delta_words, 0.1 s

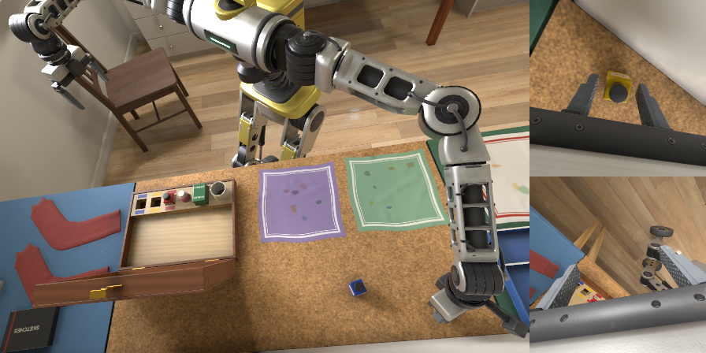R -623 523 630, 0 100 0, 40 0 92, 110. L 310 754 26, 11 97 -23, -89 0 -46, 53. Base. Camera 793, -14 87 47, 99 16 0

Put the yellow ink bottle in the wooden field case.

R right 0 L right 0 close 31 B500500500
